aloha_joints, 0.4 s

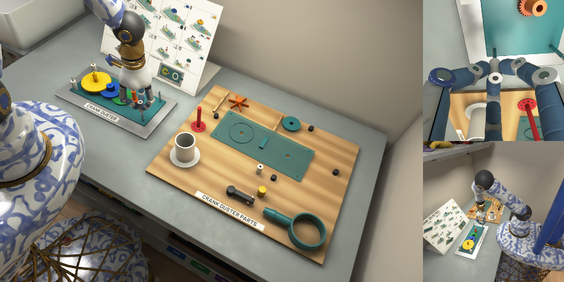R joints -33 42 -53 130 60 38 -32, 399 -75 94, 0 0 -100, 84 -55 0, 12, tips 0 -13 146, 14 7 147, -11 6 147. Torso joints 593. Base. Camera -101 -532 785, 56 24 -79, 48 -87 7
[-0.570, 0.736, -0.922, 2.263, 1.041, 0.666, -0.553, 0.08, 0.000, -0.013, 0.146, 0.014, 0.007, 0.147, -0.011, 0.006, 0.147, 0.593, 0.000, 0.000, 0.000]

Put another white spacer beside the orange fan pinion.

[-0.553, 0.748, -0.899, 2.263, 1.064, 0.652, -0.570, 0.00, 0.000, -0.010, 0.145, 0.011, 0.005, 0.145, -0.007, 0.004, 0.145, 0.593, 0.000, 0.000, 0.000]
